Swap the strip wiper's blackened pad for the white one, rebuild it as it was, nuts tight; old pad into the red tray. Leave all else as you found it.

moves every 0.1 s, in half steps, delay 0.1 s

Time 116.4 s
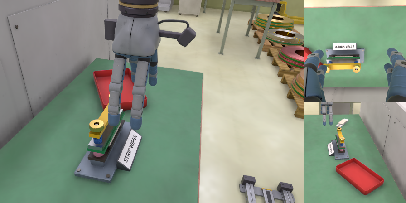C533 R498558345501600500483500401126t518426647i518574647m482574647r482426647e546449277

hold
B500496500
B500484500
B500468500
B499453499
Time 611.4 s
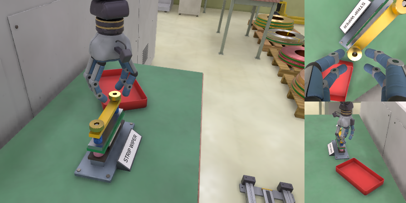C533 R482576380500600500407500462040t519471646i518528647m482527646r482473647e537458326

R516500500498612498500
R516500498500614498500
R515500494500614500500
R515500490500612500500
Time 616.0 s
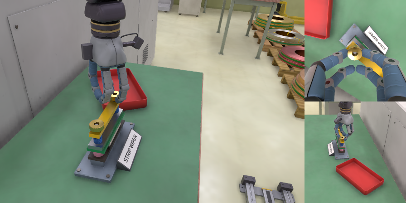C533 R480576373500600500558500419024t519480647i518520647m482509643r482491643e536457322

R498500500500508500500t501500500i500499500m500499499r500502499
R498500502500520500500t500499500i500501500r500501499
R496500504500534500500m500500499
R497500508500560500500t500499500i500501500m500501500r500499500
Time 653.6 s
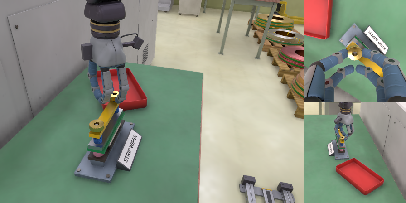C533 R480576373500600500558500418024t518479646i518520646m482506642r482491642e536457322

R498500502500520500500t500499500i500501500m500503501r500497501
R496500504500534500500t500499500i500501500m500503501r500497501
R497500508500558500500t500499500i500501500m500503501
R497500512498586500500i500501499r500498500
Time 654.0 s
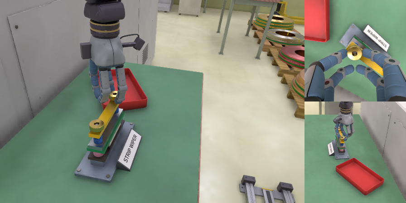C533 R479576374500600500542500409028t519477646i518522647m482509643r482489643e536457323

R498500516498604500500t500495500i500505500m500506501r500494501
R500500516498608500500t500493500i500506500m500514502r500487502
R504500516500610498500m500515502r500487502
R508502515500610498500t500498500m500513502r500489502
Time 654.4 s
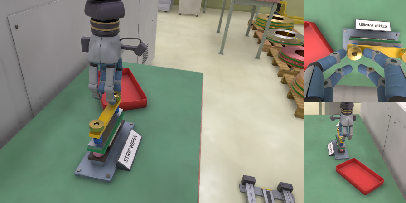C533 R479576377499600500473500404038t519472647i518526647m482517645r482481645e535458325

R510502515500610500500t500501500
R514500513500610500500i500501500m500504501r500496501
R515498508498612500500
R515500506498612500500
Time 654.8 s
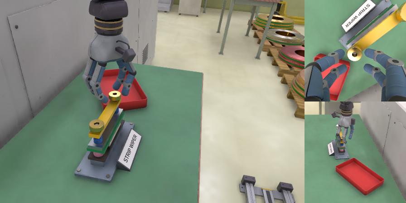C533 R481576380500600500413500450040t519471647i518527647m482527646r482473646e536458326

R516500502500610500500m500501500
R516502500500610500500
R518500496498610500500
R515500494498612500500
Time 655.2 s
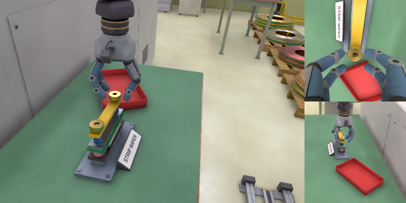C533 R484576380500600500403500525040t519472647i518528647m482528646r482472646e538457325

R513500490500610500500
R511500489500610500500
R509500489498588500500
R505500493498546500500
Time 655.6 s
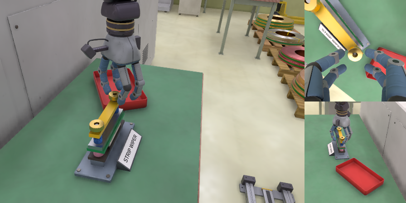C533 R487576378500600500448499585040t519472647i518528647m482528646r482472646e540456324

hold
hold
R498500500500500500500t500502500i500498500m500499500r500501500
Rt500505500i500495500m500495500r500505500
